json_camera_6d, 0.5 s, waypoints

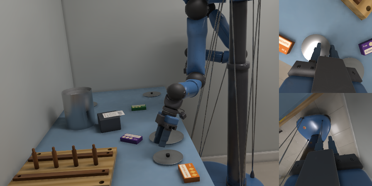R 363 -63 1918, 8 96 26, 28 -27 92, 21. L 85 207 1142, -30 95 8, -44 -21 87, 32. Base. Camera 574, -8 -96 -27
{"right": {"position": [0.363, -0.063, 1.918], "rotation": [-0.956, -0.005, 0.294, 0.284, -0.275, 0.918], "gripper": 0.021}, "left": {"position": [0.085, 0.207, 1.142], "rotation": [-0.844, -0.231, -0.485, -0.444, -0.210, 0.871], "gripper": 0.032}, "base": [0.000, 0.000, 0.000]}

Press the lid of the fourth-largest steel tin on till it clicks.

{"right": {"position": [0.363, -0.063, 1.918], "rotation": [-0.956, -0.005, 0.294, 0.284, -0.275, 0.918], "gripper": 0.021}, "left": {"position": [0.094, 0.212, 1.135], "rotation": [-0.843, -0.227, -0.488, -0.450, -0.200, 0.870], "gripper": 0.032}, "base": [0.000, 0.000, 0.000]}
